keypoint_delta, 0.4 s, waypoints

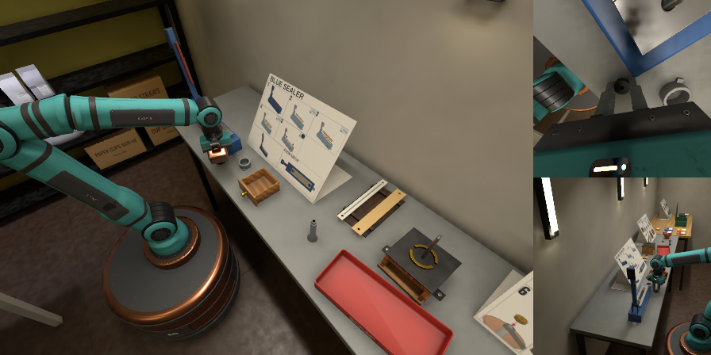R -243 690 742, 0 100 0, 97 0 24, 25. Base. Camera 710, -7 74 67, 100 9 0

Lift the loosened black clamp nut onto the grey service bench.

R500504500524501505476501493 B500500500
